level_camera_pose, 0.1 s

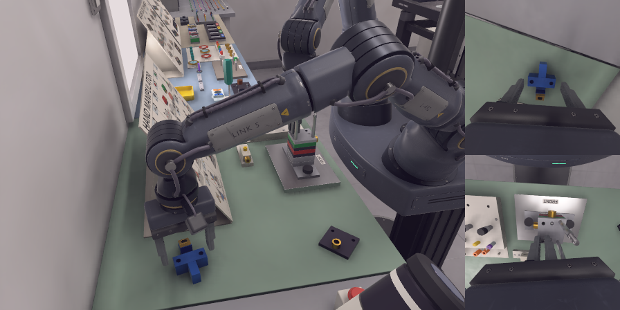R 137 430 750, 0 100 1, 29 1 -96, 9. L -104 494 423, 0 100 0, -93 0 -36, 76. Base. Camera 1323, -2 56 83, 100 4 0
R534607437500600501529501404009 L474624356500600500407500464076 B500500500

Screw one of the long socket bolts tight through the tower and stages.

R534608437500600501483501402000
